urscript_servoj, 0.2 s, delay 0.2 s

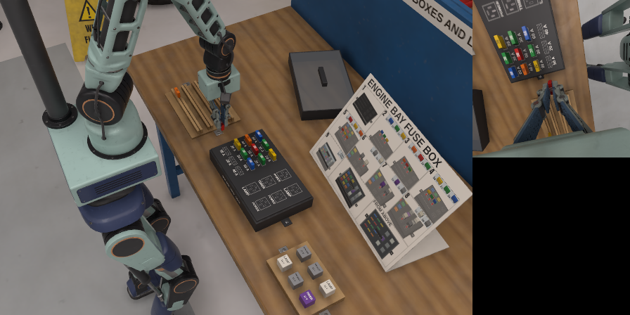R joints 34 16 39 143 -21 27 -69, 320 11 125, 0 1 -100, -100 -1 0, 8. Torso joints 429. Base. Camera -72 -873 1156, 28 56 -78, 89 -45 -1
servoj([0.6003, 0.2707, 0.6725, 2.4897, -0.3646, 0.4635, -1.1961])
rq_move(241)
set_torso([0.429])
set_base([0.000, 0.000, 0.0000])

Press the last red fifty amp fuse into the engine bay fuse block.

servoj([0.6689, 0.3200, 0.5725, 2.5123, -0.4621, 0.3957, -1.2683])
rq_move(255)
